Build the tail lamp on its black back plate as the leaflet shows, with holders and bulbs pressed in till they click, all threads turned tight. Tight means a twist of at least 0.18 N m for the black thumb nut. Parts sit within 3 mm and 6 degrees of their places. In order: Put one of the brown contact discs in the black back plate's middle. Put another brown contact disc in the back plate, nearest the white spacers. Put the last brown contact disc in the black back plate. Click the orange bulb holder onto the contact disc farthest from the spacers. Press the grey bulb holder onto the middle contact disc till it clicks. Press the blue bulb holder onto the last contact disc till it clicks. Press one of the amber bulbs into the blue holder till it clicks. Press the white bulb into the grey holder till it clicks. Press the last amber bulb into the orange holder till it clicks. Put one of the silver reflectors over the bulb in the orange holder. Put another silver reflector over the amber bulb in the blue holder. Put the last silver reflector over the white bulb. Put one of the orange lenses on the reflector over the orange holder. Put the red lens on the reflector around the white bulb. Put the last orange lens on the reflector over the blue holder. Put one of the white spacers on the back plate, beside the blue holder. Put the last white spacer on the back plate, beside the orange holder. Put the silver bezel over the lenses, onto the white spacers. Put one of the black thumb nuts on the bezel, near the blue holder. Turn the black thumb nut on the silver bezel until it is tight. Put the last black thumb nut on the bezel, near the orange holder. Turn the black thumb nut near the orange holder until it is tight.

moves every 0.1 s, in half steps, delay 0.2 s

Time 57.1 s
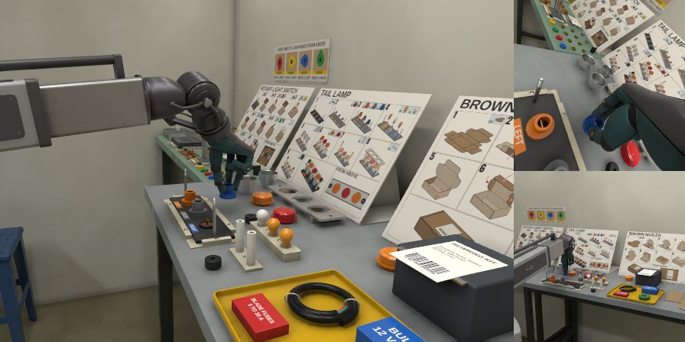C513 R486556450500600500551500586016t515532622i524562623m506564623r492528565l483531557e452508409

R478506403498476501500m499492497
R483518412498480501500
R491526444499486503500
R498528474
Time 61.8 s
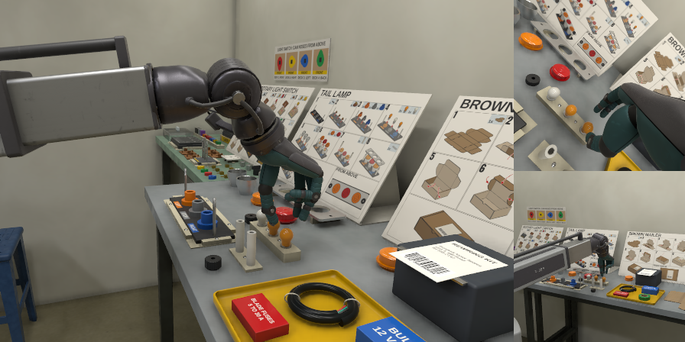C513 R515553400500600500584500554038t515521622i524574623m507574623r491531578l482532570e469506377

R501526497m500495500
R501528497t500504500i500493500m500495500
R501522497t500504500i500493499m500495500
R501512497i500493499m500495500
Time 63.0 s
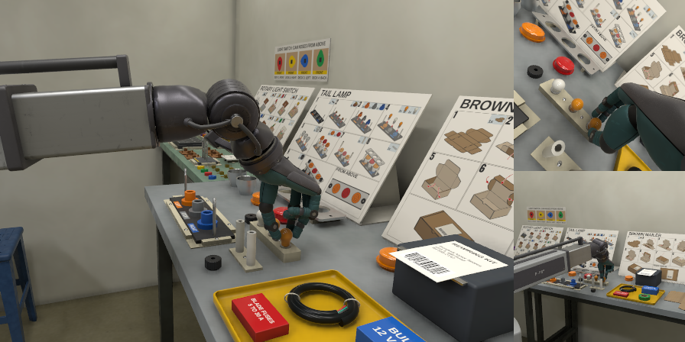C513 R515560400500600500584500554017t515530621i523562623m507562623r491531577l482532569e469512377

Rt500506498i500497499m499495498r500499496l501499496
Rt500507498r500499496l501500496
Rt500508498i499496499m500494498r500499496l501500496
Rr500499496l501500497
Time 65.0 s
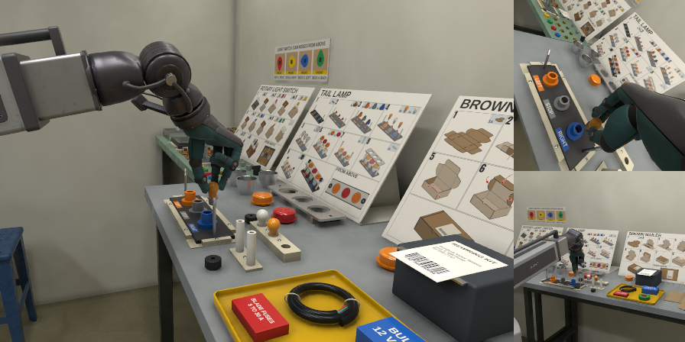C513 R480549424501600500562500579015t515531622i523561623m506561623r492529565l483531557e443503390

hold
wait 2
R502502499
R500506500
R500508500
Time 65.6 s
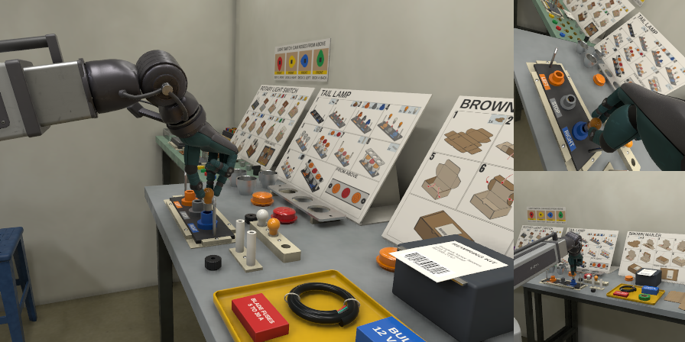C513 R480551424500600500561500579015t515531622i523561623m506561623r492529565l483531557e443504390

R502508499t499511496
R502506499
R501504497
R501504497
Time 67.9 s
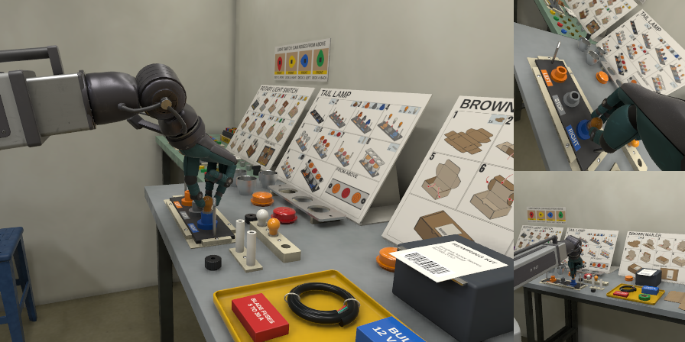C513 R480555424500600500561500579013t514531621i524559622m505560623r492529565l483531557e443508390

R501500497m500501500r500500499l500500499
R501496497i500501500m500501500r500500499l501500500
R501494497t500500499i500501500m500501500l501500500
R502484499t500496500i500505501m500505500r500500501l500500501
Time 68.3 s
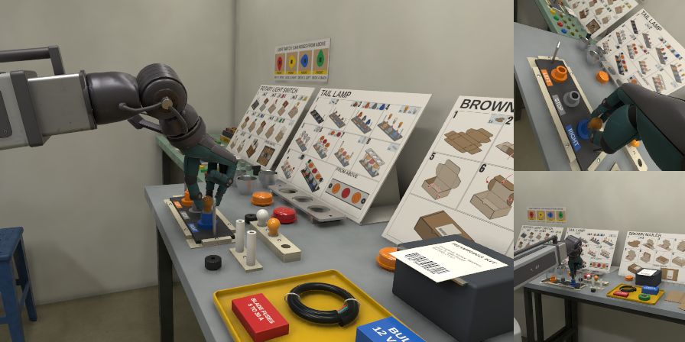C513 R480555424500600500561500579017t514529622i524561623m505562623r492529565l483531557e443508390

R504474498t500491500i500510500m500509500r500500505l500500506
R515470499500502500500t501491501i499513500m501510500r499501509l500499507
R530474497500506500500t501495501i500508500l500501507
R556488495500512500500t501499500r499502506l500501504
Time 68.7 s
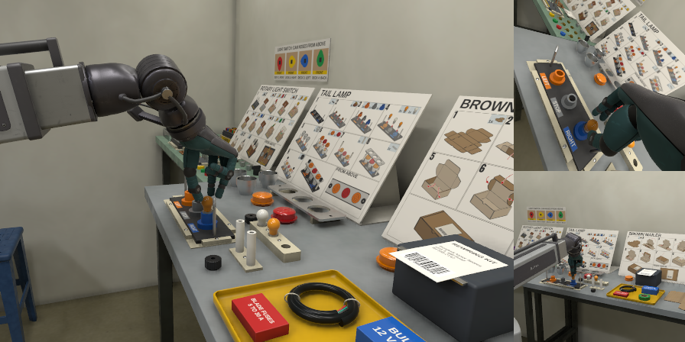C513 R481551424500600500562500579034t514522622i524571624m505571623r492529570l483530561e444504391

R579504492500516500500r500501503l500501503
R588516492500516500500r500501503l500501502
R584520492502516499500l500501505
R562518494502512499500r500501502
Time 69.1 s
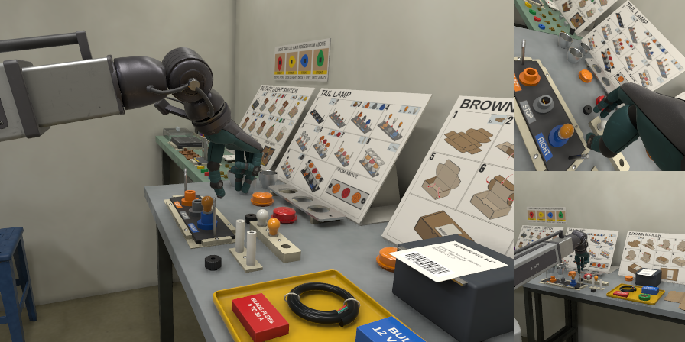C513 R496550423499600500569501572038t515521622i524574623m506574623r492531576l483531566e456503392

R538512498499508498500
R518506500
hold
hold
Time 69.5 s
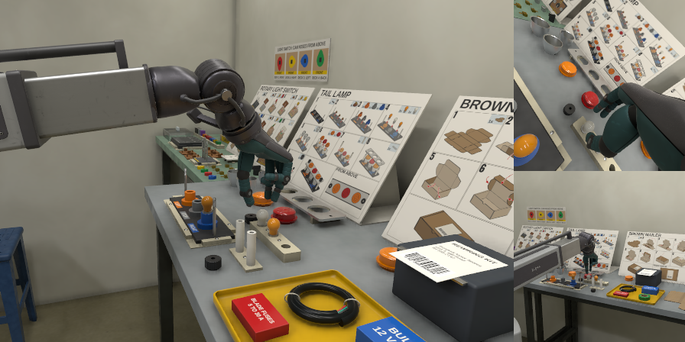C513 R505553423500600500574500567038t515521622i524574623m506574623r492532579l482532570e464506393

hold
R502510499t500503501i500492500m500496500
R504520498t500504501i500491500m500495500
R504526498t500505500i499490499m500495500
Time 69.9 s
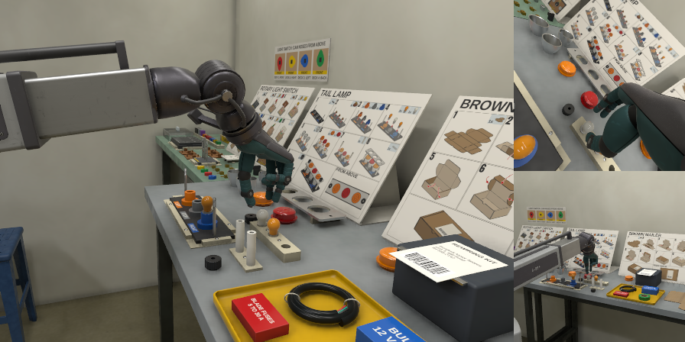C513 R505554423500600500574500567036t515522622i524572624m506573623r492532579l482532570e464506393

R504528498t500506500i499491499m500495500
R502520499t500505500m500495500
R502510499t500505500m500495500
Rt500502500i500501500m500495500
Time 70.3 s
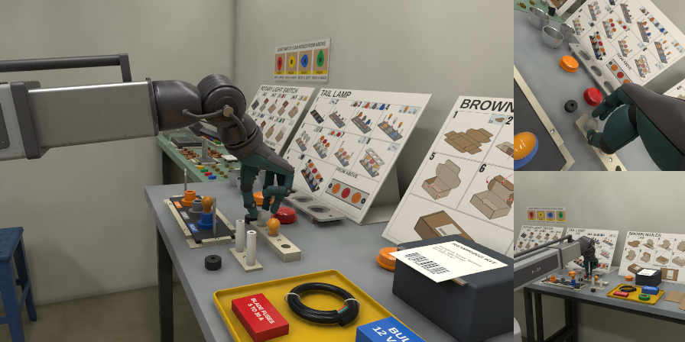C513 R506560423500600500574500567020t515528622i523560622m506566623r492532579l482532570e464511393

R501504497t500500499m500495500
Rm500495500
Rt500503499i500499500m500499500
Rt500509498i500497499m500498498r500499498
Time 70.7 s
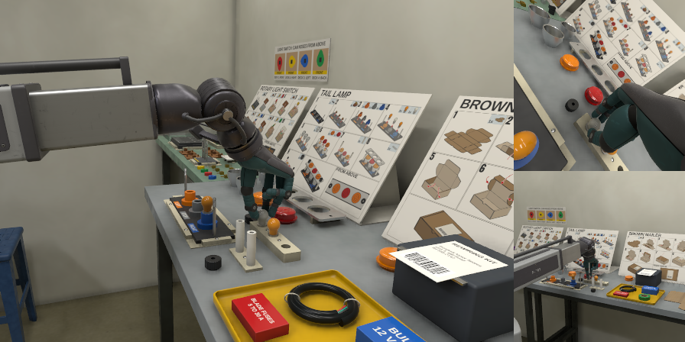C513 R506560423500600500574500567018t515528622i523562623m506561623r492532579l482532570e464511393

Rt501512497i500495499m500497498r500499496l501499497
Rt501510498m500496498l501499496
R502502499i499495499r500499496
Rm500495498r500499496l501499496
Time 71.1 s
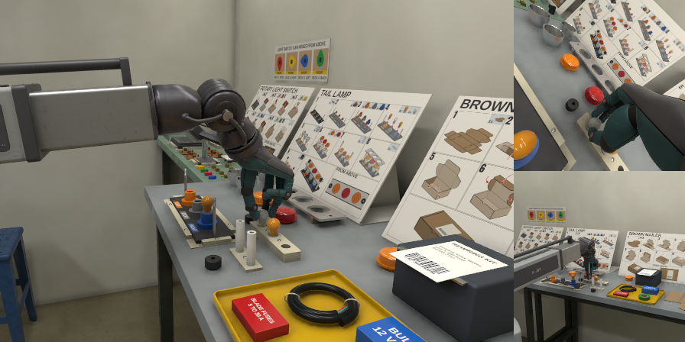C513 R506560423500600500574500567015t515531622i524561623m506561623r492531575l483531566e464512393

Rr500499496l501500496
Rt501510497i499495499r500499496l501500496
Rt501511497i499494499m500494498r500499496l501500497
R501498497t501512496r500499496l501500497
R501488497r500499496l500500497
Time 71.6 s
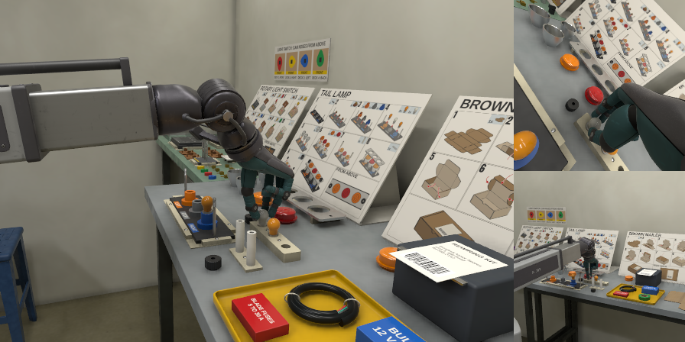C513 R506560423500600500574500567015t515531622i524561623m506561623r492530571l484531562e464512393

R498474501t501511497i499495499m500495498r500499496
R486466507t501509497i499496499m500496498r500500496l500501498
R467464515
R443466528r500500497
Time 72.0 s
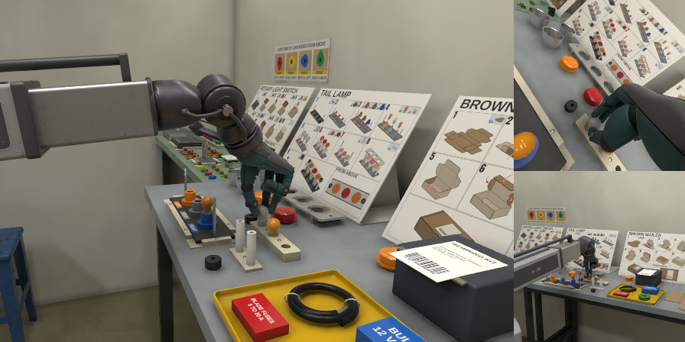C513 R505557424500600500574500567015t515530622i524560622m507561623r492528567l483530558e463508394

R422466541t502510497r500501497
R414472548
R414480548t502511497i499495499m499495498
R419490543t502512497i499494499m499494498
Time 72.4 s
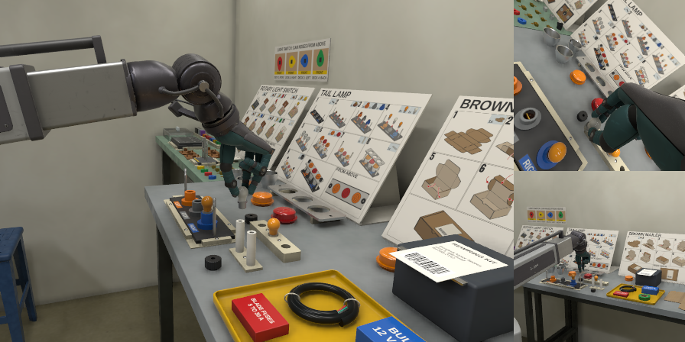C513 R491549431501600500574500567015t515530622i524560622m507561623r492529564l483531556e448502400

R429502537t502513496
R456514523r499500499
R482520509
R498514501t501511497i499495499m500496498
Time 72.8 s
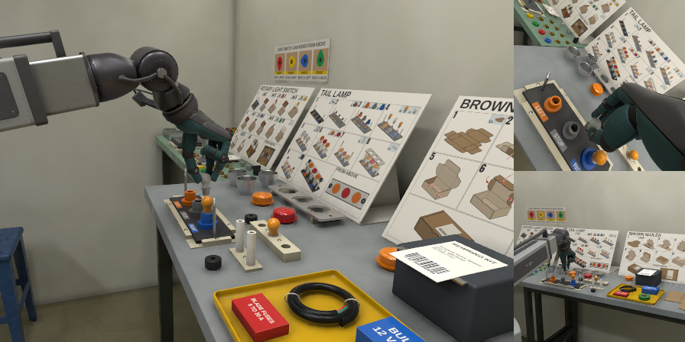C513 R474548440501600499574500567015t516530622i524560622m506560623r492529564l483531556e434503406

Rt501509497i499496499r500500499
hold
R502500499
Rm500497499l501500501
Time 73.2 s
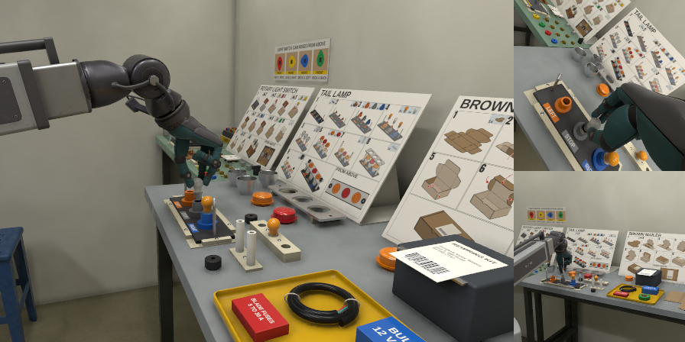C513 R473550441500600500574500567015t516530622i523561622m506560622r492529564l483531556e434504406

R499498498502500499500
R496494497504500498500
R498498496
R501504497
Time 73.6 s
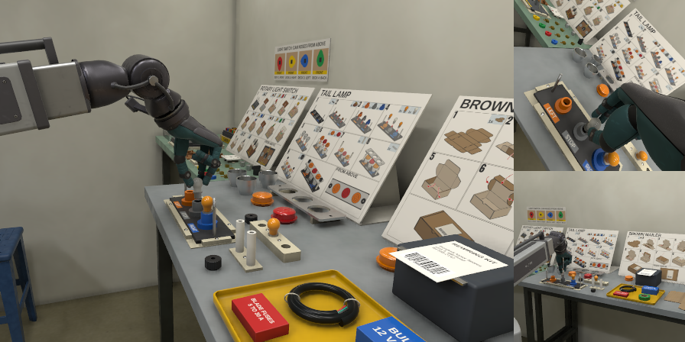C513 R472550441501600501574499567015t516530622i523561622m506561623r492529564l483531556e433504406

R501506497
R501506497
R502506499
R502506499
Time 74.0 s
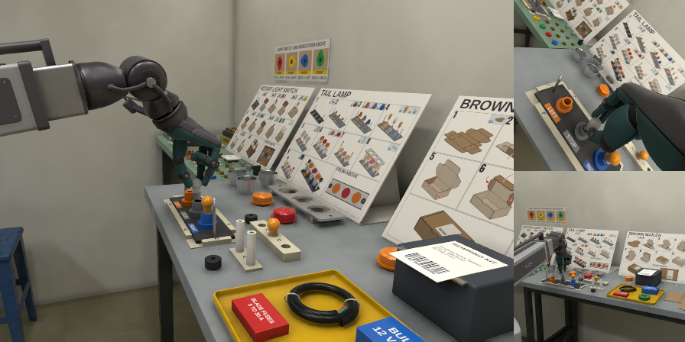C513 R472551441501600501574498567015t516530622i523561622m506561623r492529564l483531556e433505405

hold
hold
R503496496
R503492496
R502488499
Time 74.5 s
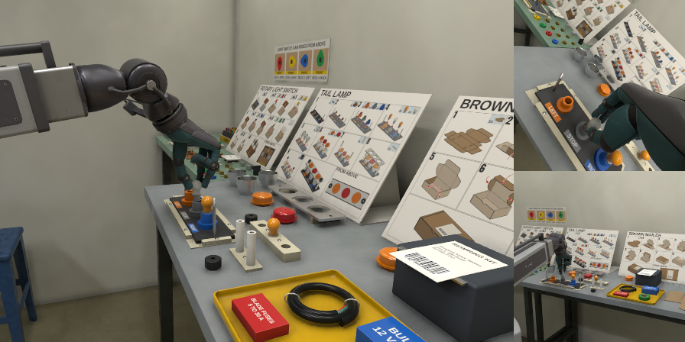C513 R472552441501600501574499567015t516530622i523561622m506561623r492529564l483531556e433505405

R502490499
R502494499
hold
Rt500509498
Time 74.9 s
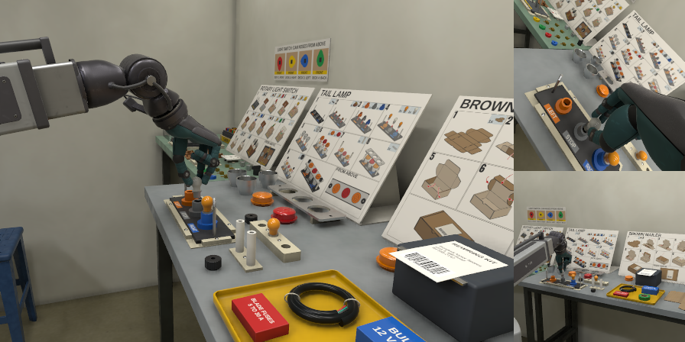C513 R472550441501600501574498567015t516530622i523561622m506561623r492529564l483531556e433504405

hold
hold
R504502498
R505502497
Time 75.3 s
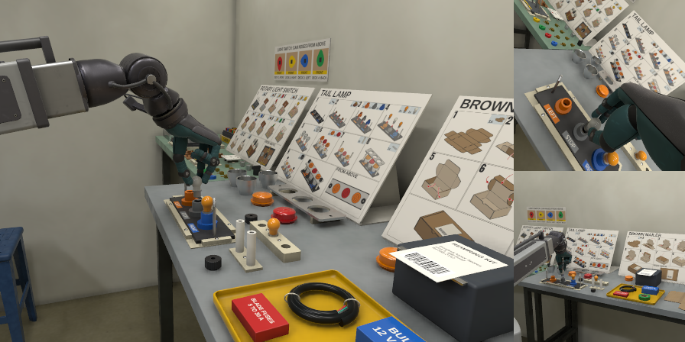C513 R472549441501600501574498567015t515530622i523561622m506561623r492529564l483531556e433504405

R505506497
R502510499
R502510499
R501508497
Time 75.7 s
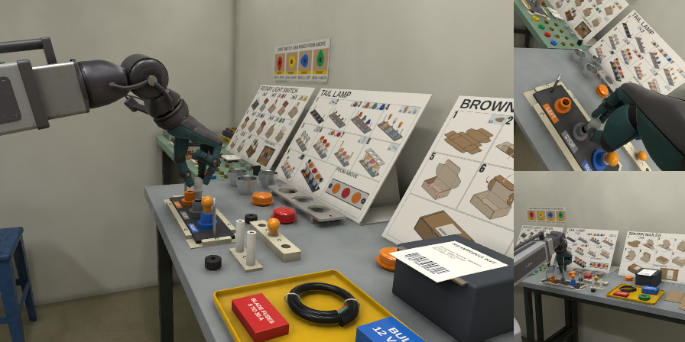C513 R473551441501600501574499567015t515530622i523561622m506561623r492529564l483531556e433505405

R501506497
R502504499
R502504499
hold
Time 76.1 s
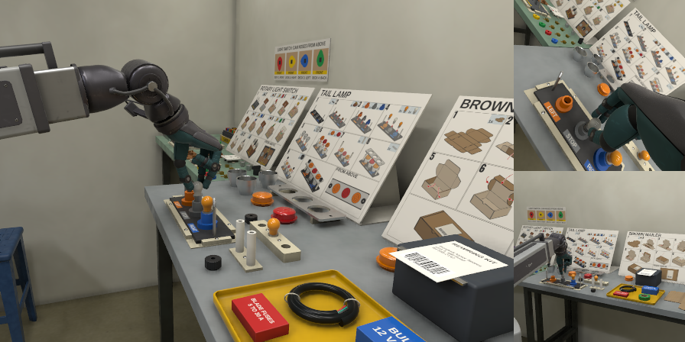C513 R473552441501600501574499567015t515530622i523561622m506561623r492529564l483531556e433506405

hold
hold
Rt502514495i499493498m500494497l500500502
R504504498t503518494i499491498m500492497
R504508498t503518493l500500501
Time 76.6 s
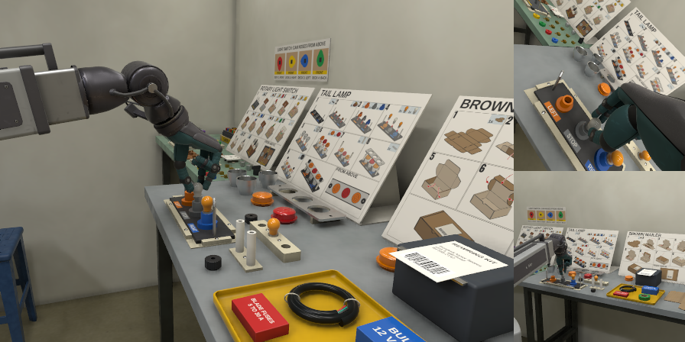C513 R473553441501600501574499567015t515530622i523561622m506561623r492529564l483531557e433506405

R501510497t502518493i498490497m500491496
R501512497l501500500
R502512499
R502514499t502519493i498489497
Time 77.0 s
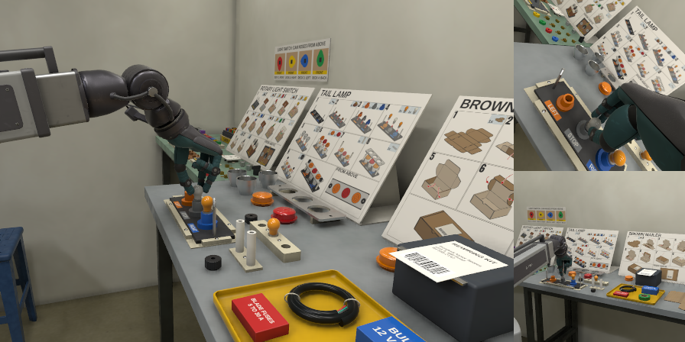C513 R473555441501600501574498567014t515531622i524560622m507560622r492529564l483531557e433508405

R501518497t503521492i498488497m499490496
R501518497t503524491i498487496m499489495
Rt503525490m499488495
hold
